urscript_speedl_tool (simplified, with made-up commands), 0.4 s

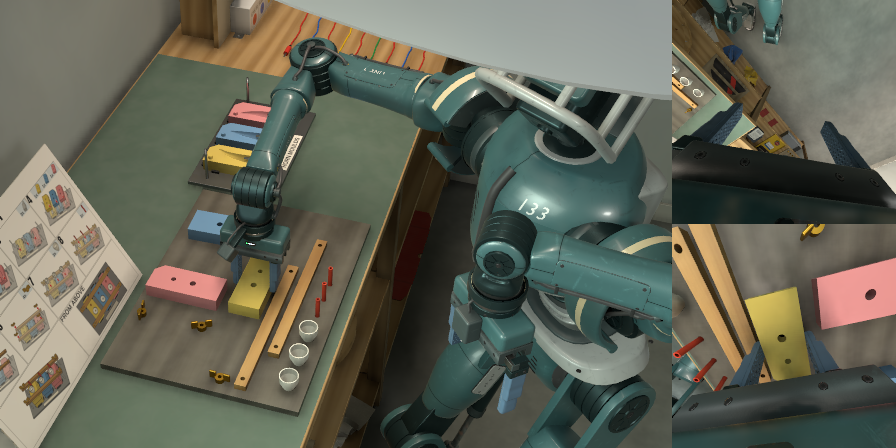R -95 1295 1307, 0 100 0, -96 0 27, 56. L 216 991 855, 0 100 0, 42 0 -91, 110. Base. Camera 1336, 2 66 75, 100 -4 0

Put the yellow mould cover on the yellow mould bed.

right: speedl(in_tool([0.000, 0.000, -0.044, 0.00, 0.00, 0.00]), a=5)
right: rq_move(149)
left: speedl(in_tool([0.000, 0.000, 0.000, 0.00, 0.00, 0.00]), a=5)
left: rq_move(0)
set_base([0.000, 0.000, 0.000])
